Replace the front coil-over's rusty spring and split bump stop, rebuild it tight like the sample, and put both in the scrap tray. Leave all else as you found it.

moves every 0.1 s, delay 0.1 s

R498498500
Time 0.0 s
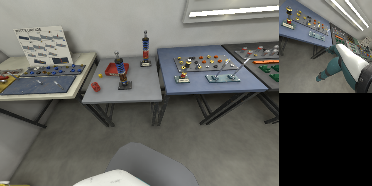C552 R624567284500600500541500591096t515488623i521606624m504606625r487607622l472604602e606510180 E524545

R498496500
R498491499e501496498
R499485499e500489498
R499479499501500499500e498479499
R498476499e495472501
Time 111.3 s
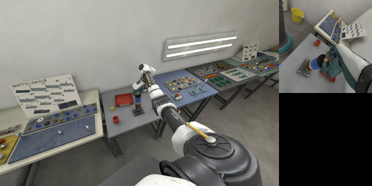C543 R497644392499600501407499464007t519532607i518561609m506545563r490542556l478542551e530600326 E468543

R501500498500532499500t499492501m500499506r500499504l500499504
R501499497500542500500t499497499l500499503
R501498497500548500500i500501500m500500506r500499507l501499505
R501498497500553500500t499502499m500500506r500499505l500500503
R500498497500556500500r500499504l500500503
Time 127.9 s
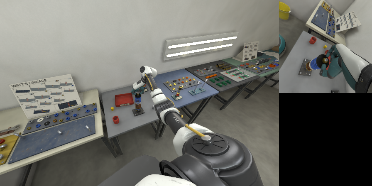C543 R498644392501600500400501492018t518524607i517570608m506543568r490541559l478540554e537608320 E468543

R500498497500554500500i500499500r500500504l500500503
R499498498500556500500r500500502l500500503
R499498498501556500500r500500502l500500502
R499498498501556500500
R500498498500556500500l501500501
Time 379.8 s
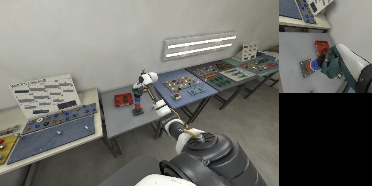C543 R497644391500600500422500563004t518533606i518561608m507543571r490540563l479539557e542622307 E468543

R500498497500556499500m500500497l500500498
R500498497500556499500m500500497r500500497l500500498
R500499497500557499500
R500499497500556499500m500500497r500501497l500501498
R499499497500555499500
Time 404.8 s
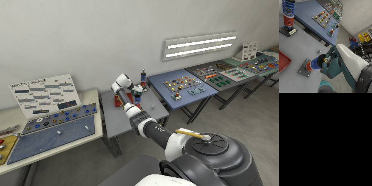C543 R497645390500600500592500540010t519529607i518564608m506545563r490542556l478542551e503613306 E468543

R500499499500457501500t499496500m500500506r500498506l500499503
R501498499500447500500t499499500i500502500m500500506r500499504l501498506
R501498499501445500500m500500506r500500503
R501498500501445500500i500499500m500499505r500500502l501499504
R500498500500445500500r500500502
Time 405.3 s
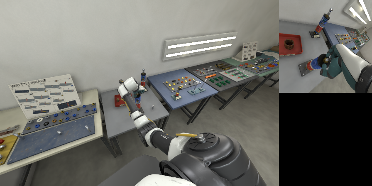C543 R497645391500600500530500596015t517526606i517568608m506544572r490541562l479539558e517626298 E468543

R499498500500446500500m500500502r500500502l500500502
R499498500500445500500r500500502
R499499499500444500500r500500502
R499499499500445501500r500500502
R499499499500445501500m500500501
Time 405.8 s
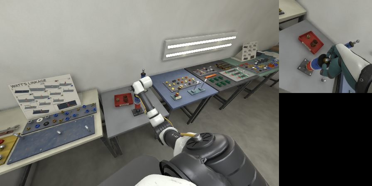C543 R497645391501600500440501580015t517526606i517568608m506543574r490541565l478539560e538625303 E468543

R498499499499445501500
R498498499499444501500
R497498499500446501500
R497498498500449501500m499501502
R498498498500453500500
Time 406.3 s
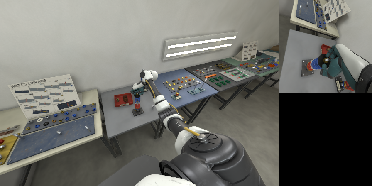C543 R496645391500600500400500500015t517526606i517568608m506543574r490541566l478539560e537610318 E468543

R499497498500466500500
R499497498501483501500m501500500
hold
Rm500500499
Rm500500499
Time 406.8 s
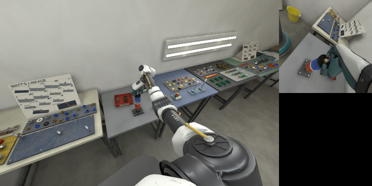C543 R496645391499600500405500469015t517526606i517568608m506544575r490541566l478539560e531602324 E468543

Rt500505500i500495500
R499498498500502499500
R500498498500503499500i500495500
R500498498500504500500i501495500
R500498498500504500500i501495500
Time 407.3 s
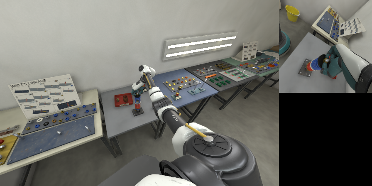C543 R496645391500600500404500473008t517531606i518563608m506544574r490541566l478539560e532603323 E468543

R500498498500504500500t500497500i501495500
R500498498500503500500t500498500i500499500
R500499498500504500500t501509496i501492495m500500498r500500499l501500499
R501499499500504500500t502516493i503486491m500500497r500500497l501500497
R501498499500504500500m500500497
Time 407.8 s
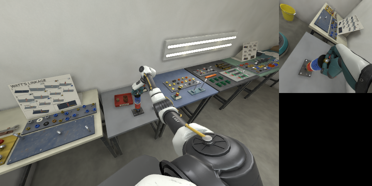C543 R496645391500600500402500479005t518532606i518560608m506544573r490541565l479539559e534605322 E468543

R501498499501508500500t501514493i503485491m500500497r500500497
R501498498501524499500t501516491i504483489m500500497r500500497l501501497
R501499498500540499500t500511494i502486492m500500497
R501499497500551500500t500512493i502485491m500500497r500500497
R501499497500556500500t501515492i504483489m500500497r500501497l500500498
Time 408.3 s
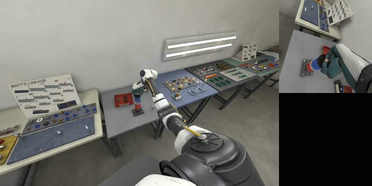C543 R497645391501600500404501526005t518532606i518560608m507544568r490540560l479540555e542616313 E468543

R501499497500558500500t501517490i504481487m500500497l500500498
R500499497500558500500t502519489i504479485m500500497r500501497l500500498
R500499497500559500500t501520488m500500497l500501498
R500499497500560500500m500501498r500501498
R500499497500559499500i505479484m500501498
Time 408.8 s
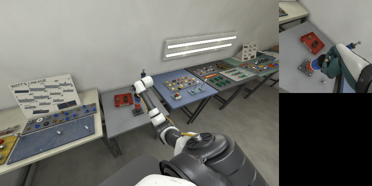C543 R497645391499600499470500595004t519533606i518560608m507544564r490542557l478541552e531627300 E468543

R500499497500559499500
R499499497500558499500
R499499496500558499500
R499498497500549499500
R499498497500537499500
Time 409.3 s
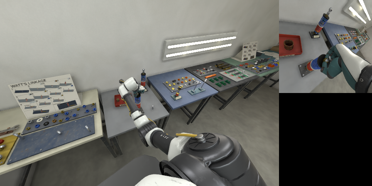C543 R497645391499600500561500579005t519533606i518560608m507545562r490542556l478541551e511622300 E468543

R499498497500529499500
R499498497500526500500
R499498497500526500500t500519489i505479485r499501499l500501499
R499498497500526500500t500518489
R499498497500518500500
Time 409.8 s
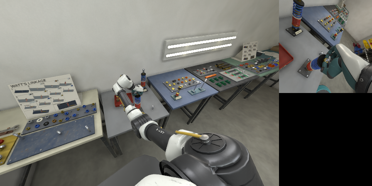C543 R497645390500600500591500541005t519533606i518560608m507545562r490543556l478542551e504613306 E468543

Rt500516490i505481486
Ri504481486
R499498498499500500500t500518489i505479485
Rt500519488i505478484
R499498498
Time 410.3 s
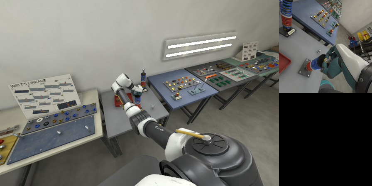C543 R497645390500600500594500534005t519533606i518560608m507545562r489543555l478542550e503611308 E468543

Rt500512493i503486491
R499498498500498500500t500502499i501497499
R499498498500496500500t500498500i500502500
R499498498501495501500t500495501i499504500
R499498499500496501500t499492500i498508500m500499502r500499501l500499501
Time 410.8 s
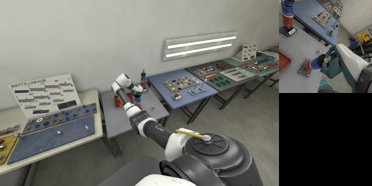C543 R497645390500600500592500538008t519531606i519562609m507545562r489543555l478542550e503612307 E468543

R500498499500496500500i498508499m500499506r500499502l501497503
R500497499500489500500t499497499i499505499m500499509r500500505l500499504
R500498499500471500500t499500500i500501499m500499507r500499504l501498504
R501499499500455500500m500500506r500499507l501499505
R501499499501448500500i500499500l500500503
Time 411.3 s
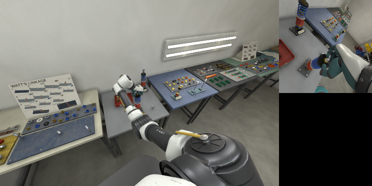C543 R497645390500600499573501569016t518525606i517569608m507543571r490541561l478539556e508619302 E468543

R501498499501446500500r500499505l500500503
R500498500500446500500m500500502r500500502
R500498500500446500500
R499498500500446500500r500500501l501500501
R499499499500446500500l501500501
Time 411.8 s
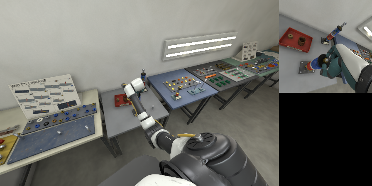C543 R497645391501600499488501599015t518526606i517568608m507543574r490540566l478539559e526627298 E468543

R499499499500446501500
R499498499500445501500
R499498499500446501500m499501500
R498498499499446501500
R498499499499445500500
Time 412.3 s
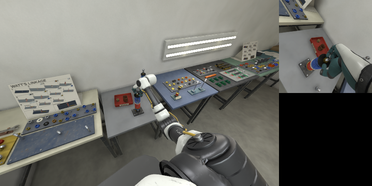C543 R497645391501600500413501550015t517526606i517568608m506544574r490540566l479539559e542620309 E468543

R498498499500446501500
R498498498500450501500
R499497498500455501500
R498497497500470500500m501500501
R499497498501487500500
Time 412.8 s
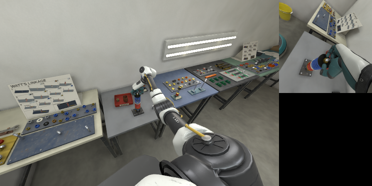C543 R496645391500600500404500473015t517526606i517568608m506544574r490540566l479539559e532603323 E468543

hold
hold
hold
R499499498500500500500t500505500i500495500
R499499498500499500500
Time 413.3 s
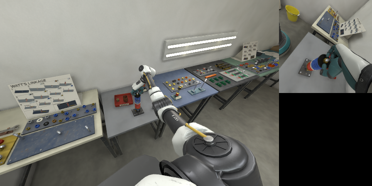C543 R496645391500600500404500471014t517526606i517568608m507544575r490540566l479539559e532603323 E468543

Ri501495500m500500499
Ri501495500
R500498498t500501500i501495500
Rt500499500i500495500
Ri500499500
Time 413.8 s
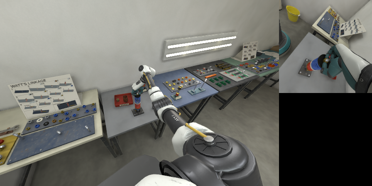C543 R496645391500600500404500470007t517530607i518560608m507544574r490540566l479539559e532603324 E468543

Rt501507496i502492495m500500499r500500498l500500499
Rt502517492i504485490m500500497r500500497l500500497
Rt502522488i504480486l501500497
Rm500500497r500500497
Rt502522488i505478485m500500497r500500497l501501498
Rt502522487m500500497l501501498
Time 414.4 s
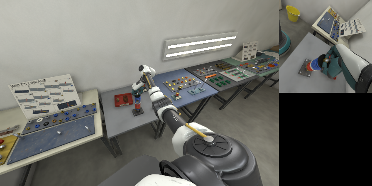C543 R496645391500600500404500470005t518533606i518560608m507544570r490540563l479539556e532603324 E468543

Ri505477484m500500497r500500497l500500498
Rm500500497r500500497l500500498
hold
Rm500500497r500501497l500501498
R500499498500506500500
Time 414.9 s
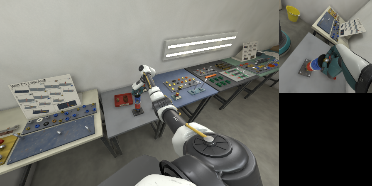C543 R496645391500600500404500470004t518533606i518560608m507544566r490540559l479540553e532603324 E468543

R500499498500516500500m500500497l500501498
R500499498500523500500
R501499498500526500500m500501498r500501499l500501499
R501499498500527500500
R500499498500527500500
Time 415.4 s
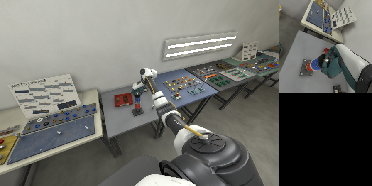C543 R496645391500600500400500506005t518533606i518560609m507545563r490542557l478542551e539612317 E468543

R500499498500527500500r500501499
R500499498500526500500
R500499498500526500500
R500499498500526500500
R500499498500526499500
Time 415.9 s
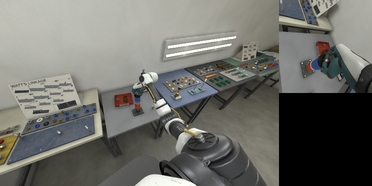C543 R497645391499600500413500549005t518533606i518560609m507545562r490542556l478542551e543620309 E468543

R500499497500526499500
R500499497500527500500
R500499497500527500500
R500499497500527500500
R500499497500526499500
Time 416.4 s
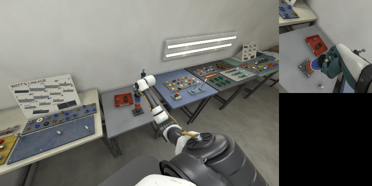C543 R497645391499600500440500580005t518533606i518560609m507545562r490542556l478542551e540624304 E468543

R500499497500526499500
R500499497500526499500
R500499497500527500500
R500499497500527500500
R500499497500526499500
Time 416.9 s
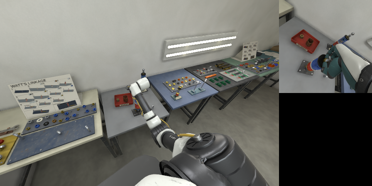C543 R497645391499600500485500599005t517533606i518560609m507545562r490542556l478542551e528628298 E468543

R500499497499526499500
R500499497499527500500
R500499497499527500500
R500499497500527499500
R500499497500527499500
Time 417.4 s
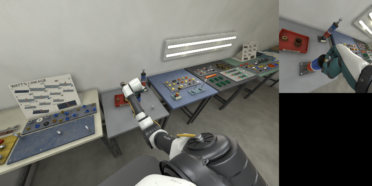C543 R497645391500600500529500596005t516533607i518561609m507545562r490542556l478542551e517626297 E468543

R500499497500524500500
R501499497499517500500
R501499497499512500500
R501499496499510499500
R500498498500497500500
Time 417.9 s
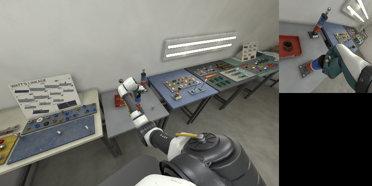C543 R497645391500600501554500584005t514533607i519561609m507545562r490542556l478542551e512623299 E468543

hold
hold
hold
hold
R500498497499506499500
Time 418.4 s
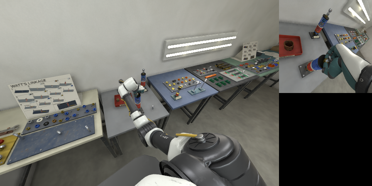C543 R497645391499600501549500587005t514533607i518561609m507545562r490542556l478542551e513624298 E468543

R501499497499510499500
R501499496499508499500
hold
Rt508522486r499501500
hold
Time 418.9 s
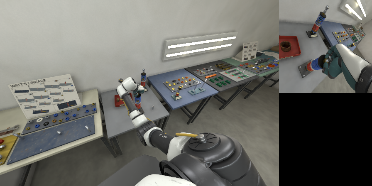C543 R497645390500600500556500583005t513533607i519561609m507545562r490543556l478542551e512623299 E468543

hold
R500498498500500500500
hold
hold
hold
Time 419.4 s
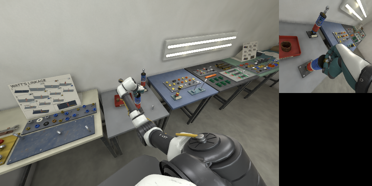C543 R497645391500600501555499584005t514533607i519561609m507545562r489543556l478542551e511623299 E468543

R500498499500500500500
hold
Rt509522486
hold
R500498499500500500500
hold
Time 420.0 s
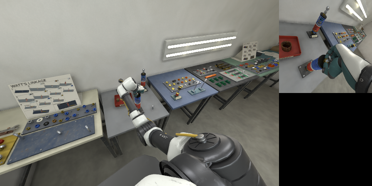C543 R497645391500600501554499584005t514533607i519560609m507545562r489543556l478542551e512623299 E468543

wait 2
R500499498499502500500t508518489i504481487
R501499497499503500500t503507497i501492496
R501499496499503499500t500499500i500501500
Rt500497501i500503500
Rt500495501i500505500
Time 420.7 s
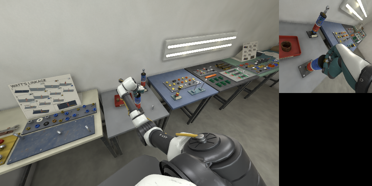C543 R497645391500600500555500583006t514532607i519561609m507545562r489543556l478542551e512623299 E468543

R500498498t501491499i499511499m500499505r500500503l500499501
R499494499t502493499i499509499m500499506r500498506l501498505
R499489499t502496499i499505499m500500507r500499504l500499504
R499483499m500500506r500498506l500499503
R499479498i499498500m500500505r501498503l501498503
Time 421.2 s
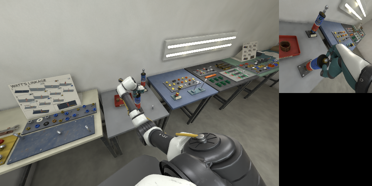C543 R497643390501600500556500583020t516523606i517572608m507544569r490542561l478540555e511622300 E468543

R500481498m499499504r500498503l501498503
R500485498t501501500i500499500r500500502
R500491499r500500502
Rm500500501l500501501
hold
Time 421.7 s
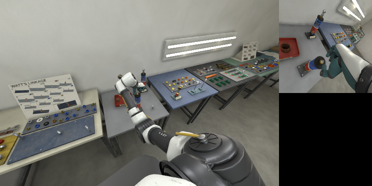C543 R497636390501600500556500583018t517524606i517570608m506543574r490540565l479538558e510620302 E468543

Rl500501501
hold
Rt500499501i499501502
Rt501494508i498508510
Rt502481516i498521516
Rt499472516i499529513
Rt500471509i501523506
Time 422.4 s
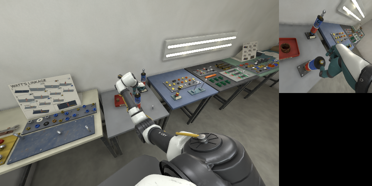C543 R497636390501600500556500583044t518508622i515590624m506543574r490540566l478539559e510620302 E468543

Rt498480501i501512501
Rt498491499i500507499
Rt498496499
hold
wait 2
R507500496t500512502i500488502
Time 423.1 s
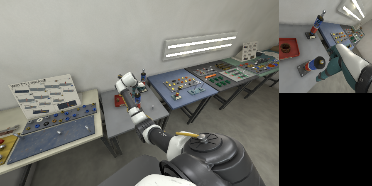C543 R497636390501600500556500583072t515488623i515606624m506543574r490540566l478539559e510620302 E468543

R517502494500499500500
R530506492500493500500t500513501i500484501
R538507492500487500500t500510500i500488500
R540508493500483500500t500509500i500489500
R537507496500482500500t499510500i500488500
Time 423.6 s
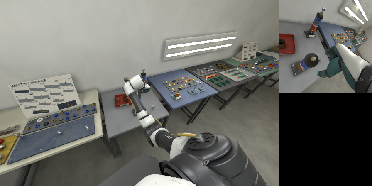C543 R510639388501600500546500589046t515504625i515587625m506543574r490540566l478539559e521626299 E468543

R533507500500481500500t500510500i500488500
R530506504500481500500t500509500i500489500
R526505509500481500500t500509500i500495500
R524506512500481500500t500509500i500497500
R521508515500481501500t500508499i501488498m500500499r500500499
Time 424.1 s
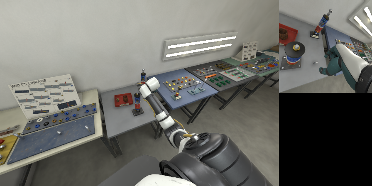C543 R526644391501600499511500599024t515519625i515573626m506543574r490540566l478539559e552626299 E468543

R518511515500481501500t500503500i500498500m501500500r500501500
R514515513501481501500t501510498i501490498m500500499r500500499
R511520511501481500500t500499500i499505501m500500501r500500501
R508523508501481500500
R506525507500481500500
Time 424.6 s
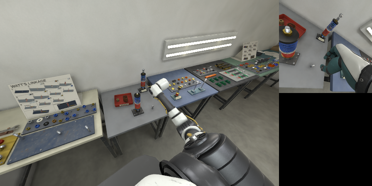C543 R533653398501600500478500597017t515524624i515569625m506543574r490540566l478539559e565621300 E468543

R505528505500481500500
R504529504501481500500
R503531502501481500500
R502533502500481501500
R502538501500482501500
